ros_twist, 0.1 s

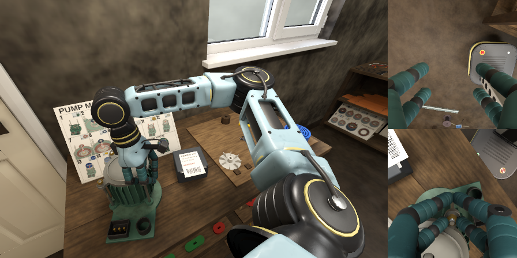R 391 -201 189, -14 -9 -99, -52 86 -1, 0, tips 18 -6 130, 19 7 130, -19 12 131, -19 -13 131. L 303 400 241, 0 0 -100, 0 -100 0, 56, tips 19 36 131, 19 -36 131, -19 -37 131, -19 36 131. Base. Head -49 37. Camera 109 -65 574, 52 -60 -61, -76 -65 0

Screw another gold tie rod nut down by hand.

right_twist: {linear: {x: 0.004, y: 0.036, z: 0.009}, angular: {x: -0.02, y: 0.01, z: -2.18}}
right_gripper: {position: 0.000}
right_thumb: {thumb_x: 0.000, thumb_y: 0.000, thumb_z: 0.000}
right_index: {index_x: 0.000, index_y: 0.000, index_z: 0.000}
right_middle: {middle_x: 0.000, middle_y: 0.000, middle_z: 0.000}
right_ring: {ring_x: 0.000, ring_y: 0.000, ring_z: 0.000}
left_twist: {linear: {x: 0.000, y: 0.000, z: 0.000}, angular: {x: 0.00, y: 0.00, z: 0.00}}
left_gripper: {position: 0.056}
left_thumb: {thumb_x: 0.000, thumb_y: 0.000, thumb_z: 0.000}
left_index: {index_x: 0.000, index_y: 0.000, index_z: 0.000}
left_middle: {middle_x: 0.000, middle_y: 0.000, middle_z: 0.000}
left_ring: {ring_x: 0.000, ring_y: 0.000, ring_z: 0.000}
cmd_vel: {linear: {x: 0.000, y: 0.000}, angular: {z: 0.00}}
head: {pan: 0.00, tilt: 0.00}
